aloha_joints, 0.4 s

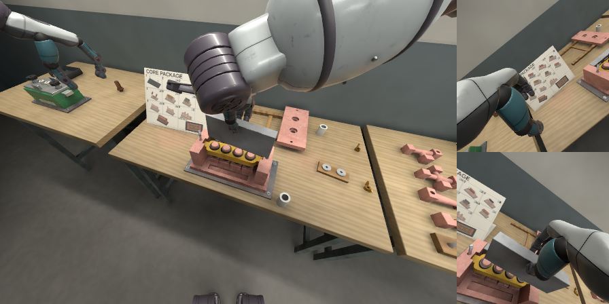R joints 143 27 -109 133 68 -98 129, 575 -31 306, 13 -7 -99, 89 -43 15, 24, tips 21 36 153, 29 80 155, 6 80 155. L joints 142 77 -103 99 103 -64 -8, 707 461 382, -1 -1 -100, -87 49 0, 69, tips 21 -13 153, 29 -103 155, 6 -103 155. Torso joints 445. Base. Head 0 51. Camera 209 0 615, 63 0 -78, 0 -100 0
[2.479, 1.340, -1.806, 1.728, 1.796, -1.113, -0.139, 0.58, 0.021, -0.013, 0.153, 0.029, -0.103, 0.155, 0.006, -0.103, 0.155, 2.503, 0.478, -1.909, 2.329, 1.185, -1.717, 2.249, 0.20, 0.021, 0.036, 0.153, 0.029, 0.080, 0.155, 0.006, 0.080, 0.155, 0.445, 0.000, 0.000, 0.000, 0.000, 0.891]

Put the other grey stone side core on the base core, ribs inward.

[2.479, 1.343, -1.806, 1.733, 1.795, -1.111, -0.137, 0.58, 0.021, -0.013, 0.153, 0.029, -0.103, 0.155, 0.006, -0.103, 0.155, 2.435, 0.397, -1.934, 2.342, 1.090, -1.684, 2.286, 0.08, 0.024, 0.064, 0.143, 0.029, 0.061, 0.149, 0.007, 0.070, 0.151, 0.446, 0.000, 0.000, 0.000, 0.000, 0.891]
